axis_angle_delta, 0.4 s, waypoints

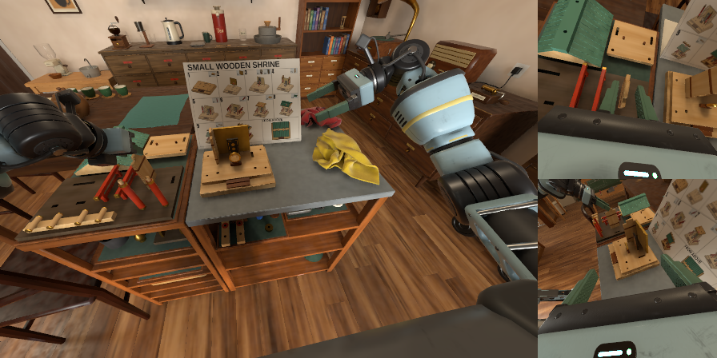R 657 -218 1027, 14 88 -45, 99 -16 -1, 110. L 652 277 945, 69 0 -73, 0 -100 0, 29. Base. Head -10 46. Camera 217 -14 1233, 68 -12 -72, -17 -98 0

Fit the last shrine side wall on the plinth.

right position: 0.0 0.0 0.0
left position: 0.9 0.0 -3.8; rotation: -0.80 -0.36 -0.48 0.1
